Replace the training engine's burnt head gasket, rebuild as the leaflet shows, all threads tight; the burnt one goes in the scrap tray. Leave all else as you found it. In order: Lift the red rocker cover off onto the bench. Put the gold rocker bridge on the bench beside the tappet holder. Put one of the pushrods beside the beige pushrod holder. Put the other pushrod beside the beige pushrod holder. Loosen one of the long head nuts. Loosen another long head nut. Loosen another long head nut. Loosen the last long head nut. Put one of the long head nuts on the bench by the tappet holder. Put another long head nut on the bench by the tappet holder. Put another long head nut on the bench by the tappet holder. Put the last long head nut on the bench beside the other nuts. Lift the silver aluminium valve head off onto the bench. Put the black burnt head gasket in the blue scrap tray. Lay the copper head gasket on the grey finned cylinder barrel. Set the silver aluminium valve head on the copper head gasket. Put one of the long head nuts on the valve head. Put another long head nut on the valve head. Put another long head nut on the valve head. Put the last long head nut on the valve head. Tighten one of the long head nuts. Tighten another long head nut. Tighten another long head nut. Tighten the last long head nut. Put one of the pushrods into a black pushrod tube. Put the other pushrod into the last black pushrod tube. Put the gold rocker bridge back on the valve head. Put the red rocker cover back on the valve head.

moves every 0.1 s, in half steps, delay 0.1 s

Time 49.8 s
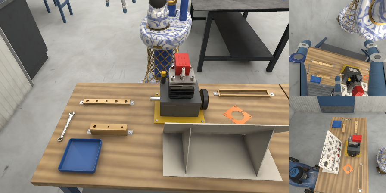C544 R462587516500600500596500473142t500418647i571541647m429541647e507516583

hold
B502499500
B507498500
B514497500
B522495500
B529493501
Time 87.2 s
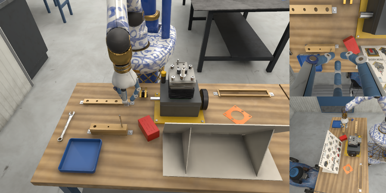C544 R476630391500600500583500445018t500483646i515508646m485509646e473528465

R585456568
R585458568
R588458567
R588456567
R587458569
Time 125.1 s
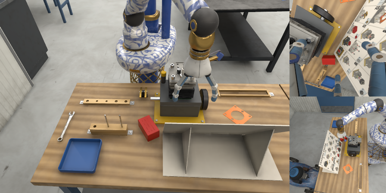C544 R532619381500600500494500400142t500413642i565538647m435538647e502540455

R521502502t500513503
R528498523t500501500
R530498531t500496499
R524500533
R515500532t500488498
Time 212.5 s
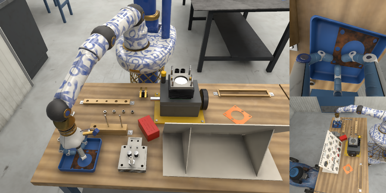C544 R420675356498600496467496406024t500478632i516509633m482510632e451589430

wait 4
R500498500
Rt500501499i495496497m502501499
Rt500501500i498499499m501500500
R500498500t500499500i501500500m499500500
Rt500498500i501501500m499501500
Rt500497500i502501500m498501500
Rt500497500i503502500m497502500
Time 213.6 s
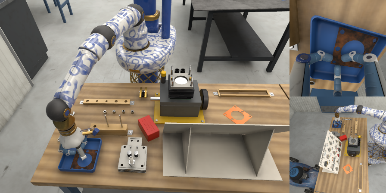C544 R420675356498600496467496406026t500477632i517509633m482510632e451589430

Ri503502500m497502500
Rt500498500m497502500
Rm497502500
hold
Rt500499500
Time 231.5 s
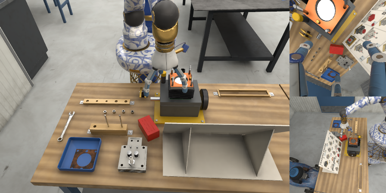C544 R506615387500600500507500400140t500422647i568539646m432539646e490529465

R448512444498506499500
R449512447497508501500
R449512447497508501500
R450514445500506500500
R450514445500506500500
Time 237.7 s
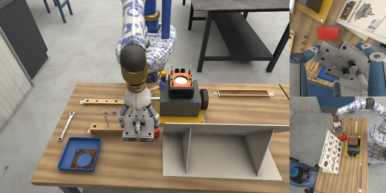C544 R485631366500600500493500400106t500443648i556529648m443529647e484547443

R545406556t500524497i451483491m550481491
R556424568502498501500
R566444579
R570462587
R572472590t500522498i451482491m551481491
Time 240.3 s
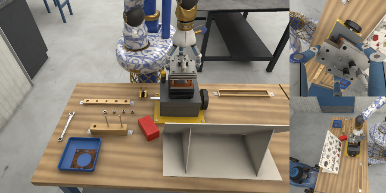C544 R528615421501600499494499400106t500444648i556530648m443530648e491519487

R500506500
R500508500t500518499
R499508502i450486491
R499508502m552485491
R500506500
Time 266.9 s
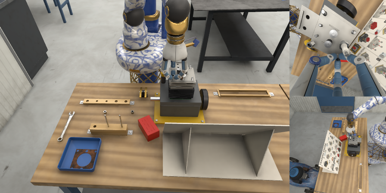C544 R517618404500600499494499400009t500488646i511506646m489506646e494524476

Rt500499500i501501500m499501500
Rt500499500i502501500m498501500
Rt500498500i502502500m498502500
Rt500498499i502502500m498502500
Rt500498499i501501500m499501500
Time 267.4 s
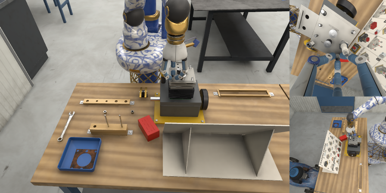C544 R517618404500600499494499400014t500485646i514507646m487507646e494524476

Rt500498500m499501500
Ri501500500m499500500
Ri501501501
Rt500499501m498501501
hold
Rt500499500i501501500
hold
R500496500
R500486500
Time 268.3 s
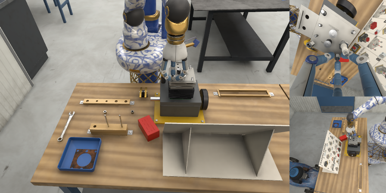C544 R517618404500600499494499400021t500482646i516509647m484509647e494524476

R497474501
R489466502
R480472501
R473490501502500501500
R465510503
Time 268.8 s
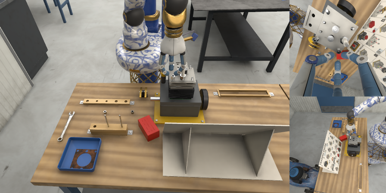C544 R515611404500600499494499400021t500482646i516509647m484509647e493522478

R450528503
R435540505
R422554506
R414562508
R409566507
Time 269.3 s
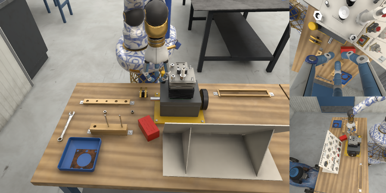C544 R499621405500600500494500400021t500482646i516509647m484509647e489522477

R407566506
R409566507
R409566507
R409566507
R407566506
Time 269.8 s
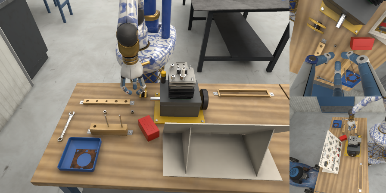C544 R475639407500600500494500400021t500482646i516509647m484509647e483524470

R409566507
R409566507
R409566507
R412564507
R422556506
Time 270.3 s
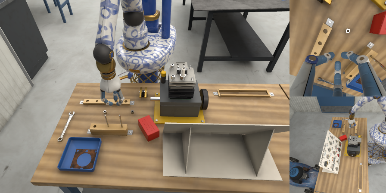C544 R451657409500600501494501400021t500482646i516509647m484509647e473532459

R437544504
R457530503
R476518504
hold
R497500501
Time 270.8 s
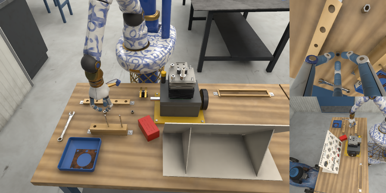C544 R439666410500600501494501400021t500482646i516509647m484509647e463538453

hold
hold
R500506500
R500512500
R501522498
R503526499498500499500
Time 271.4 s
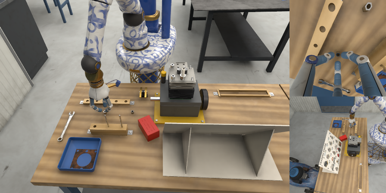C544 R439667410500600500494500400021t500482646i516509647m484509647e463539452

R502524501
R500518500
hold
R500502500
hold
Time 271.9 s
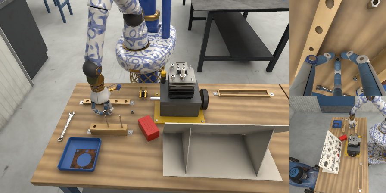C544 R439672409500600500494500400021t500482646i516509647m484509647e461542449

Rt500505500i496497500m505497500
hold
Rt500505500i495497500m505497500
Rt500505500i495498500m504497500
Rt500502499i496498498m504498498
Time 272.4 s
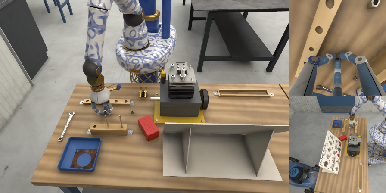C544 R439672410500600500494500400011t500487647i513507647m488507647e461542450

Rt500506496i490495494m510494494
Rt500511493i485491490m516491489
Ri485492490
hold
hold
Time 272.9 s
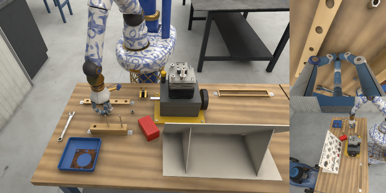C544 R439672410500600500494500400008t500488645i511506646m490505646e461542450

R503488499
R506474499i486492492
R524456499
R546444499
R568434494
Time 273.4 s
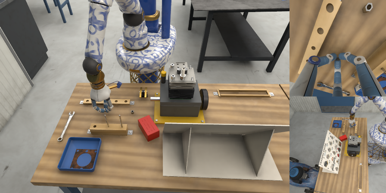C544 R441667409500600500494500400008t500488645i511505646m490505646e463539452

R583430494e564460537
R590430494
R593428494
R593428494
R593428494
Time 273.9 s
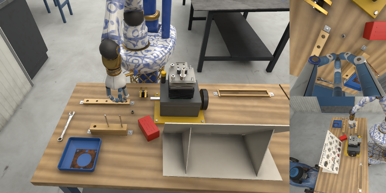C544 R462649408500600499494499400007t500488645i511505646m490505646e478528463

R593430494
R593430494
R593428494
R593430494
R591430493
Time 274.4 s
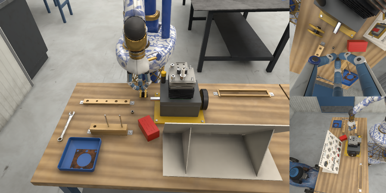C544 R486630406500600499494499400007t500488645i511505646m490506646e486522475

R593430494
R593428494
R591430493
R584436493
R575444494
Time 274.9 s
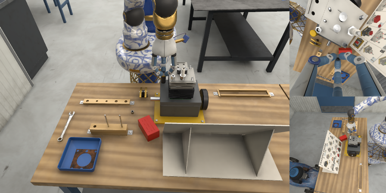C544 R510612405500600499494499400007t500488645i511505646m490506646e491521479

R558460495
R545476496
R547494497t500511494i485493491m513491491
R554504497
R551512495
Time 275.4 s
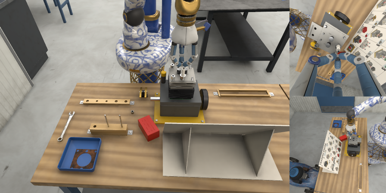C544 R526603404500600499494499400007t500488645i511505646m490505646e495523478

R538518496
R527534499501500498500
R520548499
R513546499
R507532500
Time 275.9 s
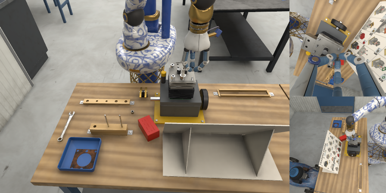C544 R536611403500600500494500400007t500488645i511506646m490505646e501527473

R503516499
hold
hold
R499498502
R499500502
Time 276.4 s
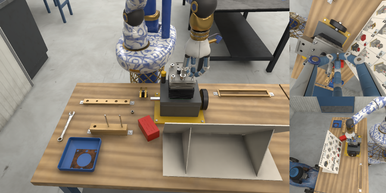C544 R537614403500600500494500400007t500488645i511506646m490505646e501527472

R500504500
R499508497
R499510497
R500510500
R499510502
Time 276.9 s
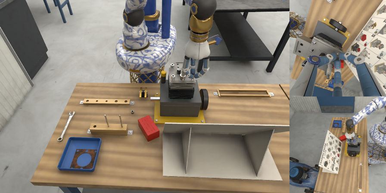C544 R536616403500600500494500400007t500488645i511506646m490505646e502527472

R499508502
R500508500
R500508500
Ri486491491m514491491
R500500500
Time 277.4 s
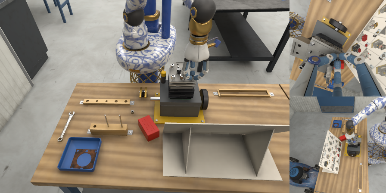C544 R536618403500600500494500400008t500488645i511506646m490505646e502528471

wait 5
Rt500510495i487492492m514492492
Rt500505498i494496497m507496497
Rt500499500i500500501m500499500
Ri501500500m499500500
Rt500498500i501501500m499501500
Ri502501499m498501499
Rt500498499m498501499
hold
Rt500499500i501501500m498501500
Rt500498501i502501501m498502501
Ri502501501
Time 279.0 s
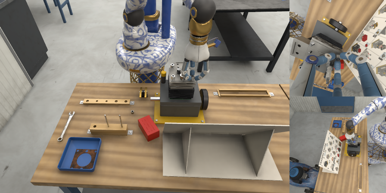C544 R536618403500600500494500400016t500484645i514508646m486508646e502528471

Rt500498501i502501501
Ri501501500m499501500
hold
R500492500
R499482502
R499464502
R497446501
R490440501
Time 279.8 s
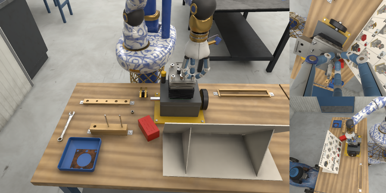C544 R536613403500600500494500400020t500482646i516509646m484509646e501526473

R483450501501500503500
R472464503
R460476503
R445486504
R429496506
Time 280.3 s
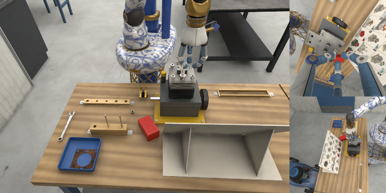C544 R529603403500600500494500400020t500482646i516509646m484509646e496523477

R421518508500498500500
R421548508
R426570507
R430580504
R432586506
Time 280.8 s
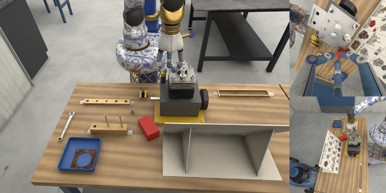C544 R512611405500600500495500400020t500482646i516509646m484509646e491521479

R436588506
R436588506
R436588506
R436588506
R436590506
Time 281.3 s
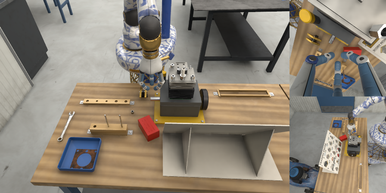C544 R494634406500600500495500400020t500482646i516509646m484509646e488524472

R436588506
R436588506
R441580507
R449570505
R462552504
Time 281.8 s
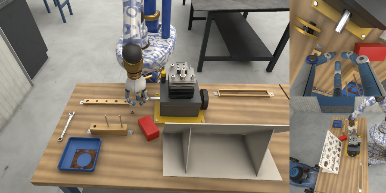C544 R477659408500600501495501400020t500482646i516509646m484509646e482533457

R476534504
R487518501
hold
hold
hold
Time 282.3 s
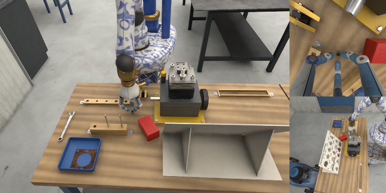C544 R472666408500600500495500400020t500482646i516509646m484509646e480536453

R502504501
R503512499500502500500
R503522499
R501526498
R500524500
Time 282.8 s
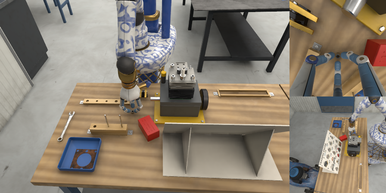C544 R472669408499600500494500400020t500482646i516509646m484509646e480537452

R500516500498500499500
R500508500
R500502500
hold
Rt500502500i498499500m502499500
Rt500504500i496498500m504498500
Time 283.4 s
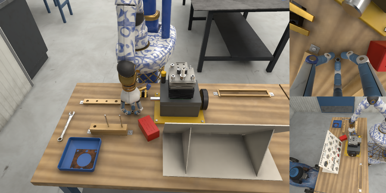C544 R473672408500600500494500400020t500482646i516509646m484509646e479540450

Rt500504500
Rt500504500i496498500m504498500
Rt500504500i496498500m504498500
Rt500500499i499500500m501499500
Rt500504497i494496496m506496496
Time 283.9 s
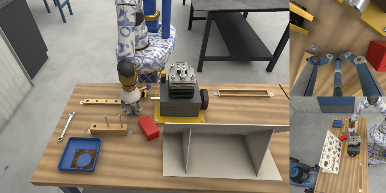C544 R473672408500600500494500400011t500487647i512507647m488507647e479540450

Rt500509495i488493492m512493492
Rt500512494i485491490m515491490
Ri486493491m514492491
hold
hold
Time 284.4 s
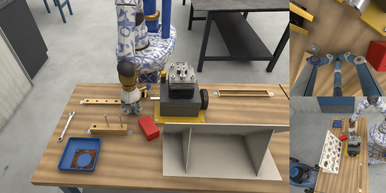C544 R473672408500600500494500400008t500488645i510506645m490506645e479540450

R500490500
R504476501i487492492
R514456504
R526440508
R542426509
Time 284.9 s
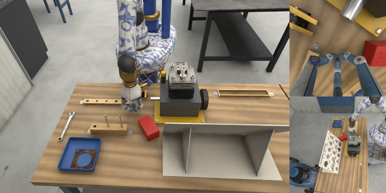C544 R474666408500600499494499400008t500488645i510505645m490506645e480536453

R557418511
R563412513
R562412514
R563412513
R566412512
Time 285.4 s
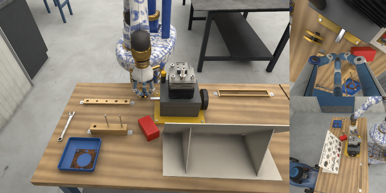C544 R489644412500600499494499400007t500488645i510505645m490506645e486525469

R566412512
R563414513
R565412514
R568414513
R572422514
